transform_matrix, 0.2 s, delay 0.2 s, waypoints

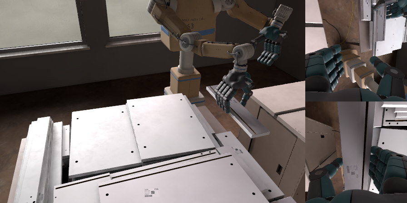R 683 -28 990, 7 -6 -100, -2 -100 5, 84, tips 0 -55 180, 43 55 184, 14 55 184, -14 55 184, -43 55 184. L 440 266 1110, 13 -49 -86, -7 -87 48, 90, tips 0 59 180, 43 -56 184, 14 -56 184, -14 -56 184, -43 -56 184. Camera 1590 -705 1683, -81 23 -54, 28 96 -1
right matrix: 0.998 -0.021 0.066 0.683 -0.017 -0.998 -0.056 -0.028 0.067 0.055 -0.996 0.990; gripper: 0.084; thumb: 0.000 -0.055 0.180; index: 0.043 0.055 0.184; middle: 0.014 0.055 0.184; ring: -0.014 0.055 0.184; little: -0.043 0.055 0.184
left matrix: 0.989 -0.067 0.135 0.440 0.007 -0.873 -0.488 0.266 0.151 0.483 -0.862 1.110; gripper: 0.090; thumb: 0.000 0.059 0.180; index: 0.043 -0.056 0.184; middle: 0.014 -0.056 0.184; ring: -0.014 -0.056 0.184; little: -0.043 -0.056 0.184

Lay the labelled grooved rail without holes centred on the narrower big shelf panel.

right matrix: 0.998 -0.020 0.064 0.658 -0.017 -0.999 -0.051 -0.075 0.065 0.050 -0.997 0.973; gripper: 0.070; thumb: 0.000 -0.029 0.176; index: 0.043 0.042 0.183; middle: 0.014 0.042 0.183; ring: -0.014 0.042 0.183; little: -0.043 0.042 0.183
left matrix: 0.988 -0.069 0.137 0.439 0.007 -0.872 -0.489 0.265 0.153 0.484 -0.861 1.111; gripper: 0.091; index: 0.043 -0.057 0.184; ring: -0.014 -0.056 0.183; little: -0.043 -0.056 0.183
